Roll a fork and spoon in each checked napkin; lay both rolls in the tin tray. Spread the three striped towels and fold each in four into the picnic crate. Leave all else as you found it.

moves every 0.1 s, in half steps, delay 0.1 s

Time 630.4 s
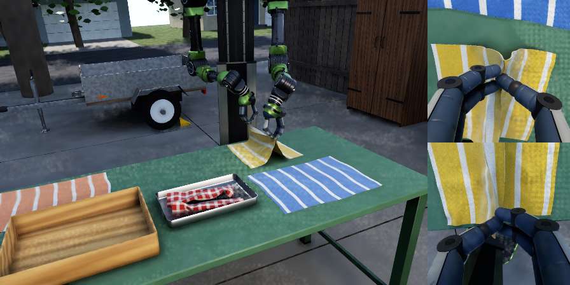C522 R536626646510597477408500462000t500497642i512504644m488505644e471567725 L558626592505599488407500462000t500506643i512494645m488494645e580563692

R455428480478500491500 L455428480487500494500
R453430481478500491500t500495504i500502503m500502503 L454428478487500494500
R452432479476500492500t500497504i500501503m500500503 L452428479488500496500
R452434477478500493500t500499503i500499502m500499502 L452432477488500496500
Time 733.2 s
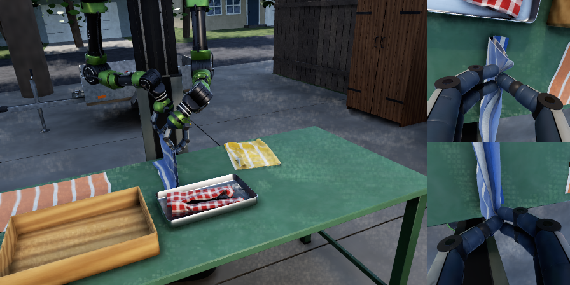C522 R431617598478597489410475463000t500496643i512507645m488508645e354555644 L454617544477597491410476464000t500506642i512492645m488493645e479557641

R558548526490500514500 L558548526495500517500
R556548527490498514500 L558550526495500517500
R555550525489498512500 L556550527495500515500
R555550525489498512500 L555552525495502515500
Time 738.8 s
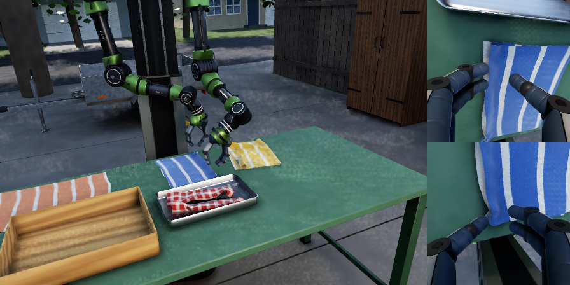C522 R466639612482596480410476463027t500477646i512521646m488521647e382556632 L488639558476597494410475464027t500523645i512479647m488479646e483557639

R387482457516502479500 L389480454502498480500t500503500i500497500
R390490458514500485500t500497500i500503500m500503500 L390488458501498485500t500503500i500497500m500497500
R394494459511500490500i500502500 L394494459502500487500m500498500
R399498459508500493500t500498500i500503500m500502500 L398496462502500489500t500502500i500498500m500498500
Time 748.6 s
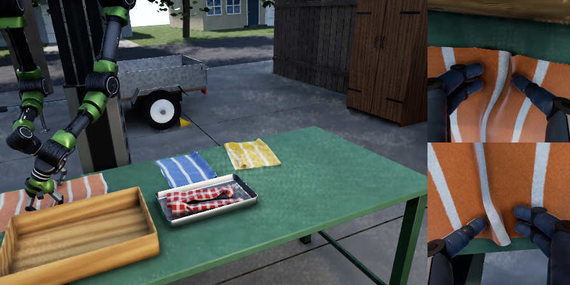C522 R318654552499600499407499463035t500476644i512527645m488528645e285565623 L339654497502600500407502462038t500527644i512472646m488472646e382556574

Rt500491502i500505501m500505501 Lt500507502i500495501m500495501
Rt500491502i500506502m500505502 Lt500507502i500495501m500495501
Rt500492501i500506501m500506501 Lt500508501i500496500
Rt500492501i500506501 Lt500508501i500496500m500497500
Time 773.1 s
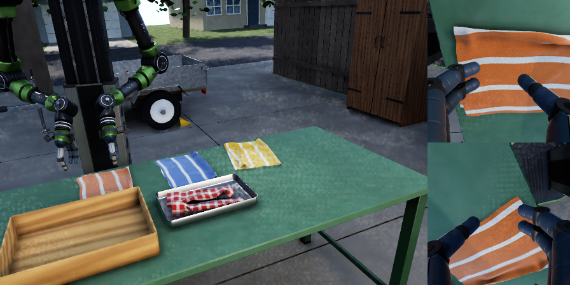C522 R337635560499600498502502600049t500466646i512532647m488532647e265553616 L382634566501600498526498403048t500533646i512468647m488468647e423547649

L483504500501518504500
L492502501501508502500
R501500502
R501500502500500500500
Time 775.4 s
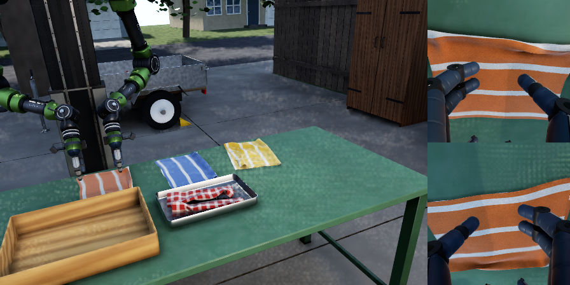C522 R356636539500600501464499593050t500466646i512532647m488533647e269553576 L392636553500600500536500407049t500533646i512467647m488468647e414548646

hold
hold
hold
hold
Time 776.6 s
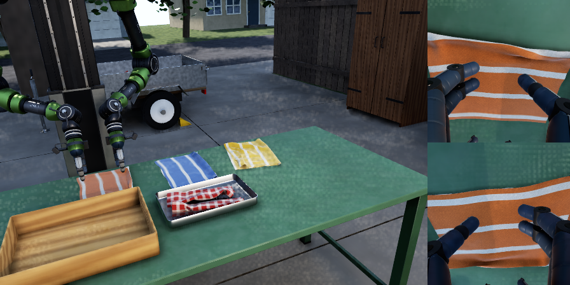C522 R357637539500600500462500593050t500466646i512533647m488533647e271553570 L393637553500600500538500407049t500534646i512467647m488467647e413548645

R507554502t500498500i500502500m500503500 L492552496t500503500m500497500
R507554502m500502500 L492554496
R505550502 L492550496
R503542503 L496544499
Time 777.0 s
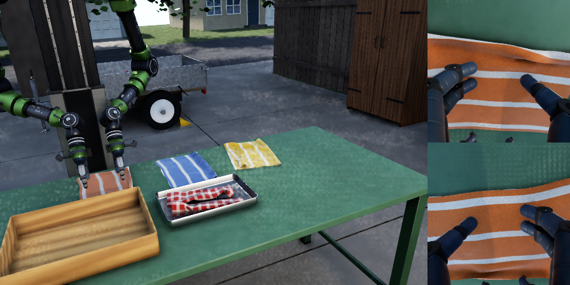C522 R359645539500600500462500593055t500464646i512535647m488536647e274554569 L392645553500600500538500407055t500537646i512465647m488465647e412550641

R501536502 L496536501
R501530502 L498530501503500501500
R500526500 L500526500
R500520500 L499520498505500502500
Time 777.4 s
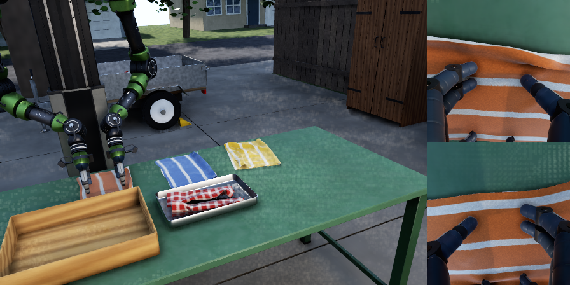C522 R359652539500600500462500593055t500464646i512535647m488536647e278555569 L392652553500600500538500407055t500537646i512465647m488464647e411551638

R500516500 L500514500
R500508500
hold
Rt500499500
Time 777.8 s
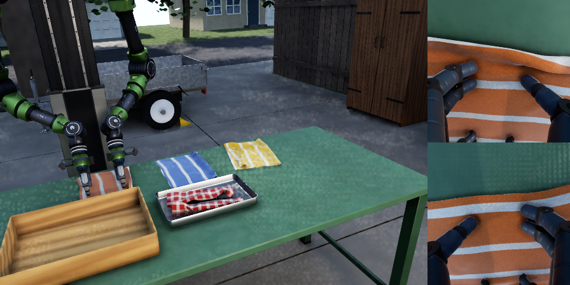C522 R359653539500600500462500593055t500464646i512536647m488536647e279555568 L392653552499600502538502407055t500537646i512465647m488464647e410552637

Ri500501500
Li500499499
Lm500500499
Rt500503500i500498500m500498500 Lt500497499i500502499m500502499
Rt500508499i500494500m500494500 Lt500493499i500506500m500505499
Rt500512498i500491499m500491499 Lt500489498i500509499m500508499
Rt500511498i500491499m500491499 Lt500489498i500509499m500509499
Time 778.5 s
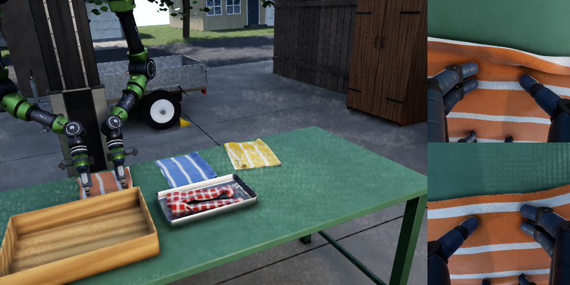C522 R359653539500600500462500593049t500467645i512534646m488534646e279555569 L392653552499600501538502407049t500534645i512467646m488467646e410552636

Rt500509498i500491499m500491499 Lt500490499i500509499m500509499
Rt500504500i500494500 Lt500495500i500506500
Rt500501501i500497501 Lt500498501m500503500
Rm500498501
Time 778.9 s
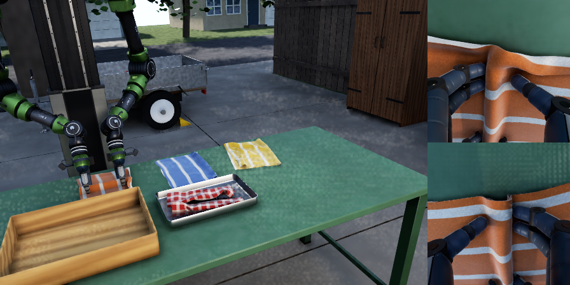C522 R359654540500600500462500593031t500477643i512525645m488525645e279555569 L392654552499600502538502407030t500523643i512476645m488476645e410552636

Rt500498501m500500501 Lt500501501i500500501m500500501
R498504501500500500500t500496501i500502501m500503501 Lt500504501i500497501m500497501
Rt500492501i500505501m500505501 Lt500507501i500494501m500494501
Rt500492501i500506501m500506501 Lt500508502i500493501m500493501
Rt500492501i500507501m500506501 Lt500508502i500493501m500494501
R498504501t500494501m500506501 Lt500507501i500494500m500495500
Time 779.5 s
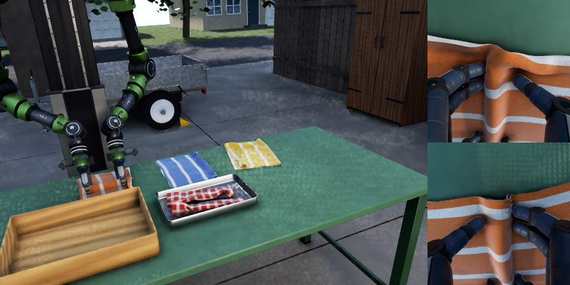C522 R359653540500600500462500593037t500472645i512526646m488527646e279555569 L392653552499600502538502407037t500527645i512473646m488472646e410552636

Rt500494501i500506501m500506501 Lt500507501i500495500m500498500
Lt500507501
Rt500502500i500499501m500499500 Lt500498500i500503500m500503500
Rt500509498i500494499m500493499 Lt500490498i500509499m500507499
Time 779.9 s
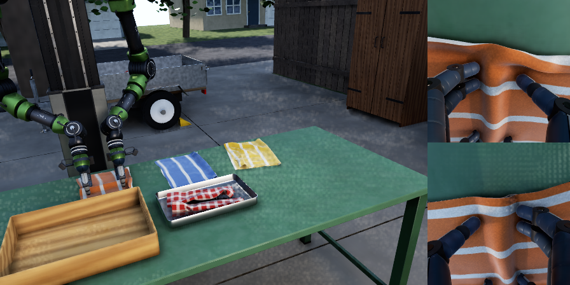C522 R359653540500600500462500593046t500467645i512530646m488531646e279555569 L392653552499600502538502407046t500532645i512467647m488468647e410552637

Rt500515496i500489498m500488498 L500504500503500501500t500484496i500513498m500512498
Rt500516496i500488498m500487498 L501504502t500484496i500512497m500511497
Rt500512497i500490498m500490498 Li500509498m500509498
Rt500504500i500495500m500494499 Lt500497501i500504500m500504500
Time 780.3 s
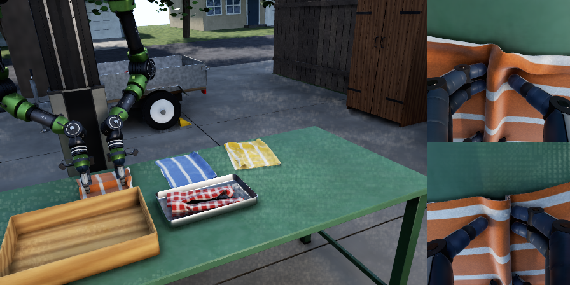C522 R359654540500600501462499593024t500480642i512522644m488521645e279555568 L392654552499600502538503407022t500518642i512478645m488478645e410552636

Rt500500501m500498500 Lt500501502i500501501m500501501
Rt500495503i500503502m500503502 Lt500506503i500497502m500497502
Rt500492503i500505502m500506502 Lt500509503i500495502m500495502
Rt500492503i500506502m500507502 Lt500509503m500495502
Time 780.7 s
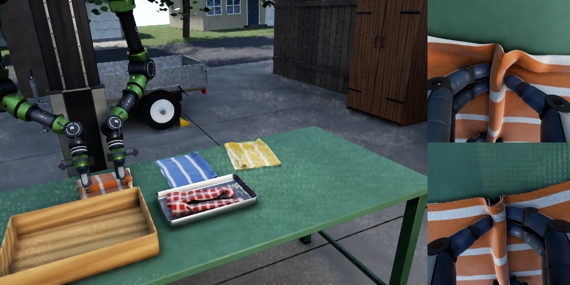C522 R359654540500600500462500593017t500483643i512518644m488517644e279555568 L392654553499600503538503407017t500516643i512481645m488481645e409552636

Rt500495502i500505502m500505502 Li500497501m500498501
Ri500504502 Lm500499501
Rt500501500i500500501m500500501 L500502500502500499500t500500501i500501500m500502500
R498504501503500501500t500508498i500495499m500494499 Lt500494498i500506498m500506498
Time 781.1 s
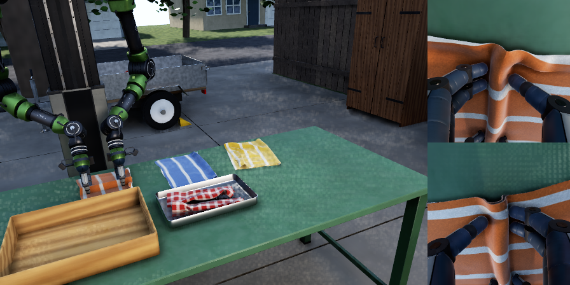C522 R359653540500600500462500593026t500478645i512521646m488521646e279555568 L392653553499600502538503407026t500521645i512478646m488478647e410552637

Rt500514495i500490497m500490497 Lt500488496i500510497m500510497
Rt500515495i500489497m500489497 Lt500485494i500512496m500512496
R499500498t500511496i500491498m500491497 Lt500489496i500509498
Rt500507498i500493498m500493498 Lt500492497i500507498m500507498
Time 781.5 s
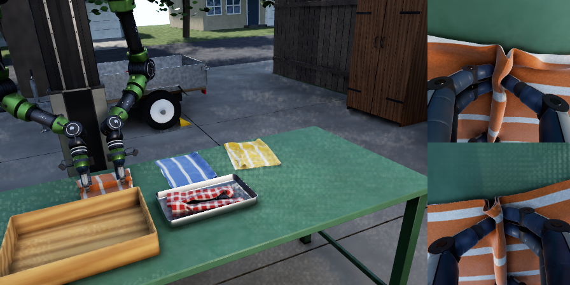C522 R359654540499600501462498593004t500491641i512512644m488512644e279555569 L392654552499600503538504407004t500509641i512488643m488488644e409552636

Rt500505499i500494499m500494499 Lt500495499i500505499m500506499
Ri500494499 L500500500501500502500i500505499
Rt500505499m500495499 Lt500494499i500506499
R498500501502500499500t500506498i500493498m500494498 L500500500503500501500t500494498m500506498
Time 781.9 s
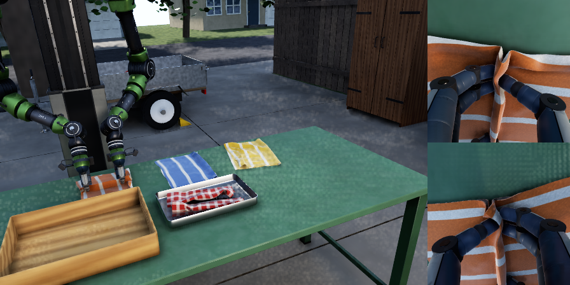C522 R359654539499600501462498593000t500493641i512510644m488509644e279555569 L392654552498600504538504407001t500508641i512489644m488490644e409552636

Rt500507498 Lt500493497i500507498m500507498
R500500500503500501500i500493498m500493498 Li500508498
Lt500492497m500508498
Rt500507497i500492497 L501500502502500499500m500508497
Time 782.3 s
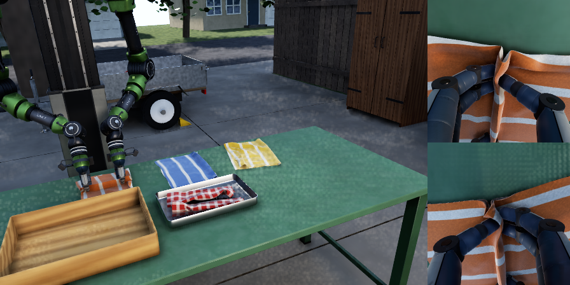C522 R359654539499600502462497593000t500494642i512509645m488509644e279555569 L392654552498600505538505408001t500507642i512490645m488490645e409552636

R498500501503500501500t500508497m500492497 L500500500503500501500i500508497
Lt500491496m500508497
Ri500491497
hold
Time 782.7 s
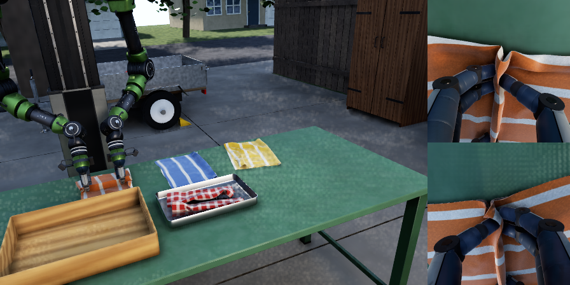C522 R359653539499600504462496593000t500494642i512509645m488509645e279555569 L392654552498600506538506408001t500508642i512490645m488490645e408552636

Rm500491497
Rt500509496
Ri500491496
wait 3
R500500500 L499498503
R501498502 L498496501
R501492502 L498492501
R501486502 L500484500
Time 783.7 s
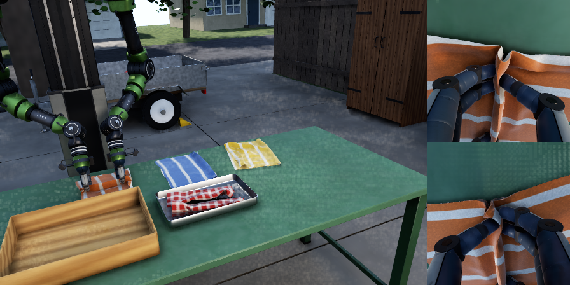C522 R359653539498600504462496592000t500493642i512509645m488508645e279555569 L392653552497600506538506408000t500508642i512490645m488490645e409552636

R500478500 L498478501
R502468499 L498466501
R500456500 L498456501497500499500
R500440500497500499500 L500440500
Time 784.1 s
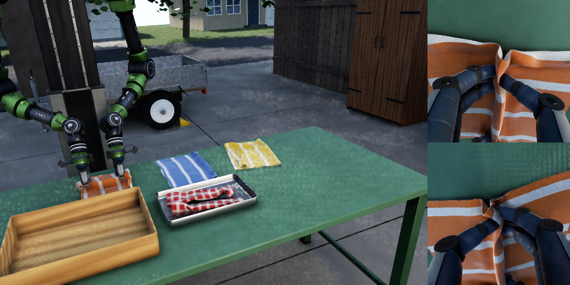C522 R359649539499600504462496592000t500494642i512509645m488508645e278555569 L392649552497600506538506408000t500508642i512490645m488490645e409552637

R500428500 L500428500495500498500
R502418499497500499500 L500420500495500498500
R501416497497500499500 L500416500494500496500
R502418495 L501418496495500498500
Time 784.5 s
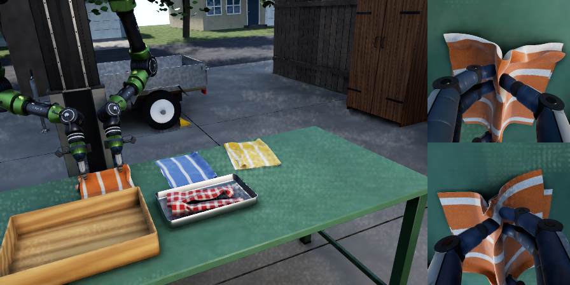C522 R359638539499600502462498593000t500494642i512509645m488508645e274554570 L392638552499600503538503407000t500508642i512490645m488490645e411550642

R502422493 L500420494
R502424489498500501500 L502424489497500499500
R504424486 L504424486
R506426481497500499500 L506426481497500499500
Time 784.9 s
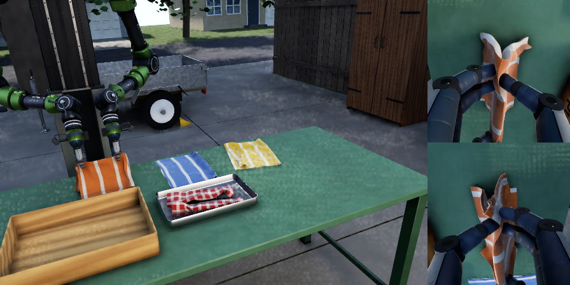C522 R360625538500600501462499593000t500494642i512509645m488508645e271553571 L392625551500600501538501407000t500508642i512490645m488490645e413548645

R505428479 L505428477
R506432475 L506432475
R505434473 L507434472
R508440468 L508440468
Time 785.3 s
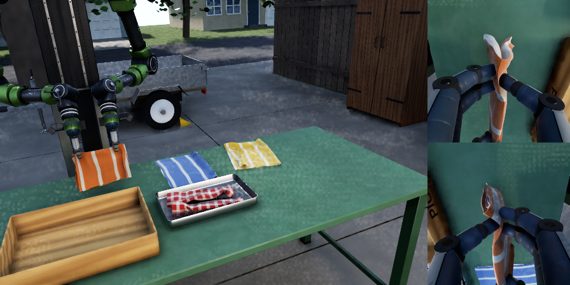C522 R361613534500600501462500593000t500494642i512509645m488508645e271553572 L393613547500600500538500407000t500508642i512490645m488490645e411548646

R509444465 L509442465
R510446456 L509446459
R511448452498500501500 L511448452
R510450445 L510452445
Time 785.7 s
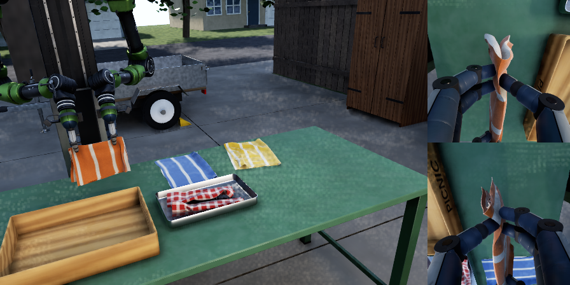C522 R362603528500600501462500592000t500494642i512509645m488508645e274554573 L394603541500600500538500407000t500508642i512490645m488490645e408550642

R511454441 L511454441
R510460439 L510458439
R512466443 L511464441
R509474454 L509474454
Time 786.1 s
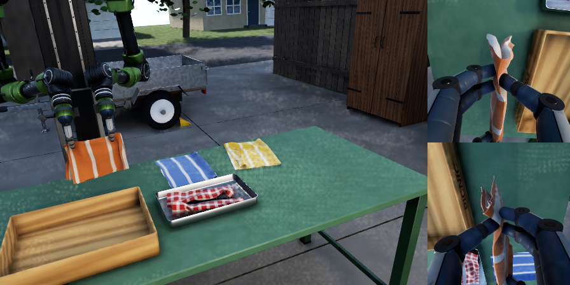C522 R364596518500600500462500593000t500494642i512509645m488508645e281555573 L396596531500600500538500407000t500508642i512490645m488490645e404553633

R506482468 L506482468
R502490482 L503490484m500508497
hold
hold
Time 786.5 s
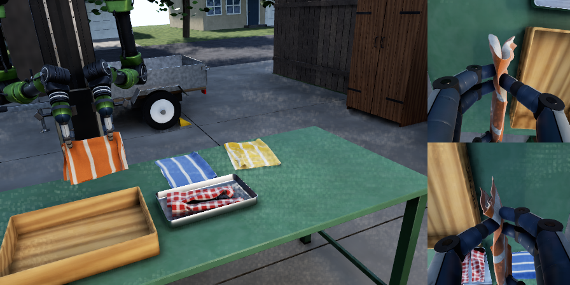C522 R365593512500600500462500593000t500494642i512509645m488508645e286556572 L397593526500600500538500407000t500508642i512490645m488490645e402555626

hold
hold
hold
hold
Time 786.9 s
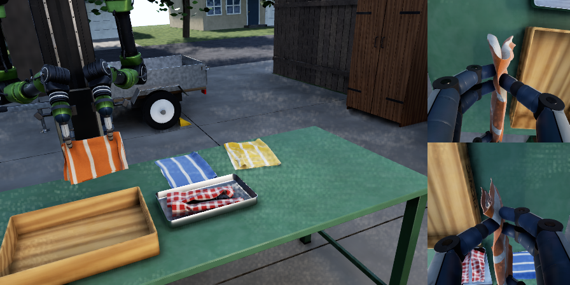C522 R365593512500600500462500593000t500494642i512509645m488508645e286556572 L397593526500600500538500407000t500508642i512490645m488490645e402555626

hold
hold
hold
R499498503
hold
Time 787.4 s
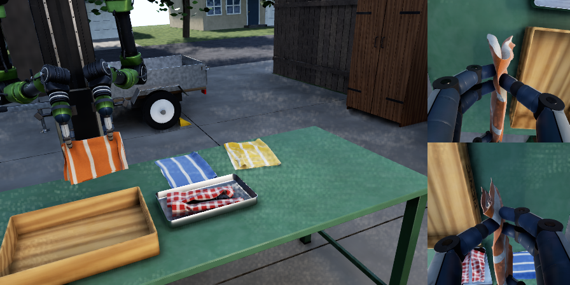C522 R365593512500600500462500593000t500494642i512509645m488508645e286556572 L397593526500600500538500407000t500508642i512490645m488490645e402555626

hold
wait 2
R501500496 L501500496
R502500487 L502500487
R505498471 L505498471
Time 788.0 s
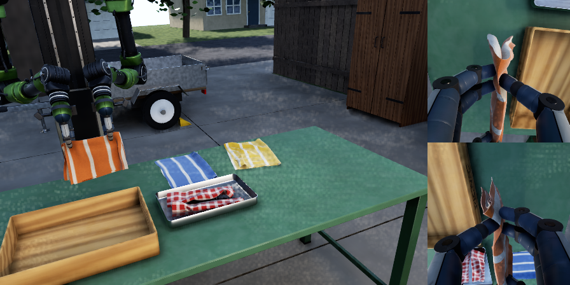C522 R365593512500600500462500593000t500494642i512509645m488508645e286556572 L397593525500600500538500407000t500508642i512490645m488490645e402555626

R506498456 L506498456
R508500438 L510500437
R511500424 L511500424
R515502416 L515500416
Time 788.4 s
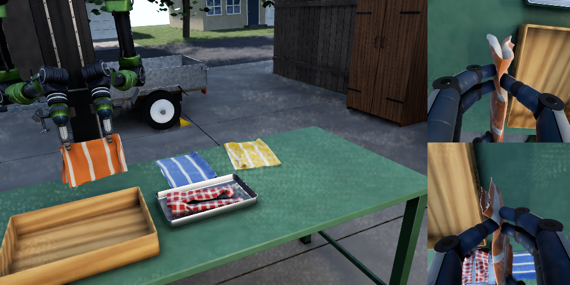C522 R366593506500600500462500593000t500494642i512509645m488508645e291557570 L398593519500600500537500407000t500508642i512490645m488490645e401556619

R516500414 L516500414
R517500416 L518500413
R519500417 L519500415
R520502419 L522502418
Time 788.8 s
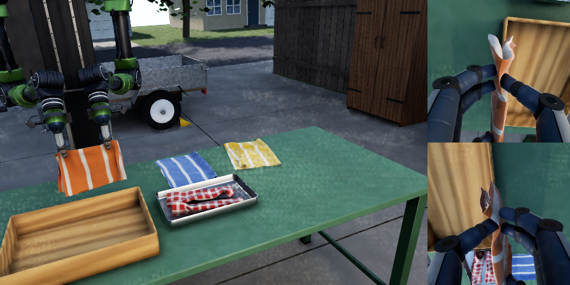C522 R369594492500600500462500593000t500494642i512509645m488508645e299557564 L401594505500600500537500407000t500508642i512490645m488490645e399557605

R524502417 L525502419
R526502417 L526502419
R528502418 L528502418
R532504417 L530504417
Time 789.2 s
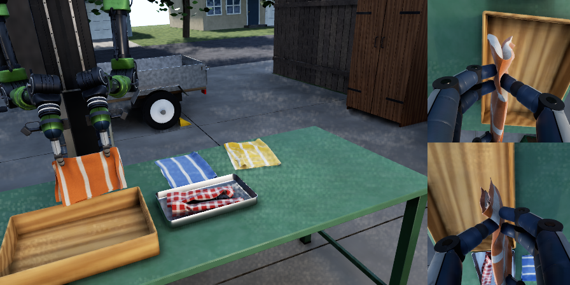C522 R373594478500600500462500593000t500494642i512509645m488508645e308556555 L405594491500600500537500407000t500508642i512490645m488490645e399556592

R535506418497500499500 L534506416497500499500
R534508416 L536508415
R536510415495500498500 L536510415495500498500
R534514416495500498500 L535514418493500498500
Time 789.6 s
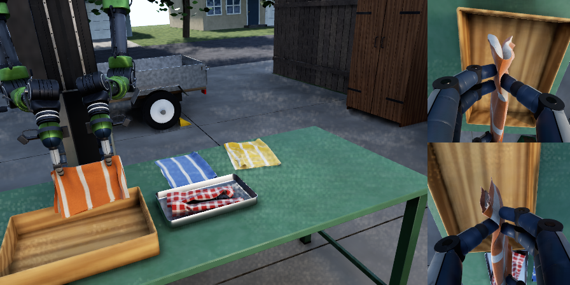C522 R379596463500600500462500593000t500494642i512509645m488508645e316553544 L410596476500600500537500407000t500508642i512490645m488490645e400552578

R533518418492500496500 L533516418492500496500
R532520423492500496500 L532520423492500496500
R530522428492500496500i500491496 L530522428492500496500
R526528436490500497500 L527528438490500497500
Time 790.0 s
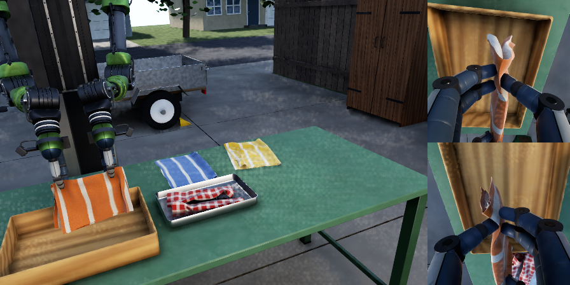C522 R384599449501600497462503592000t500494642i512509645m488508645e322548535 L416599462501600497537497407000t500508642i512490645m488490645e402548567

R522536443488500496500 L522536443488500496500
R521552450483500493500 L521552450483500493500
R517566458480500490500 L519566457478500493500
R512578473475500490500 L512578473475500490500
